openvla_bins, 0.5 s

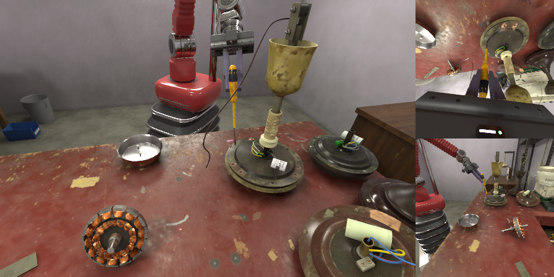R 76 -153 626, 0 98 -20, 99 -4 -16, 23. Camera 479, 4 -82 -57

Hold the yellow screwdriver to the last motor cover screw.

129 121 153 100 179 148 1
